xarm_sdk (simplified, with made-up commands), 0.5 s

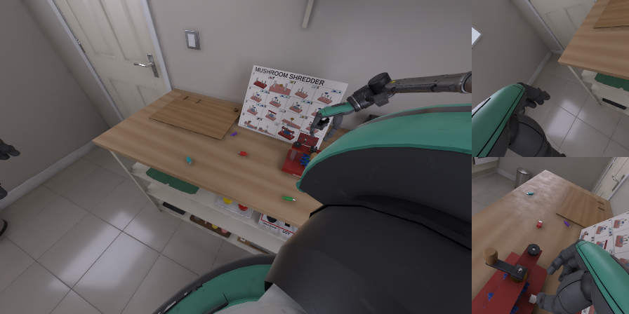R 254 -591 143, -12 25 -96, 87 49 2, 18, tips 15 23 125, 15 70 125, 6 44 75, -10 40 67, -21 39 60. L 486 189 280, 0 0 -100, -100 0 0, 96, tips 15 12 123, 21 -106 124, 4 -106 125, -13 -107 122, -28 -104 102. Base. Head -37 46. Camera 79 -49 526, 53 -42 -74, -60 -80 2
right.set_servo_cartesian([253.8, -591.0, 142.5, 179.0, -15.8, 119.4])
right.set_gripper_position(163)
right.move_thumb(15.1, 23.3, 124.9)
right.move_index(15.3, 69.7, 125.2)
right.move_middle(6.2, 43.9, 74.5)
right.move_ring(-10.0, 40.0, 66.5)
right.move_little(-21.0, 39.4, 59.8)
left.set_servo_cartesian([486.2, 189.1, 279.8, -180.0, 0.0, -90.0])
left.set_gripper_position(850)
left.move_thumb(15.1, 12.0, 123.1)
left.move_index(21.1, -105.7, 124.2)
left.move_middle(4.0, -106.2, 125.3)
left.move_ring(-12.5, -106.9, 121.5)
left.move_little(-28.1, -104.4, 102.2)
base.move(0.0, 0.0, 0.0)
head.move(-37.1, 46.0)

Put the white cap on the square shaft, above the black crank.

right.set_servo_cartesian([255.0, -594.7, 115.9, 178.5, -27.7, 119.9])
right.set_gripper_position(167)
right.move_thumb(15.1, 23.4, 123.9)
right.move_index(15.2, 70.0, 125.3)
right.move_middle(6.1, 44.3, 74.2)
right.move_ring(-10.0, 39.4, 66.2)
right.move_little(-20.7, 39.4, 59.8)
left.set_servo_cartesian([486.5, 188.9, 279.7, -180.0, 0.0, -90.0])
head.move(-37.2, 45.8)
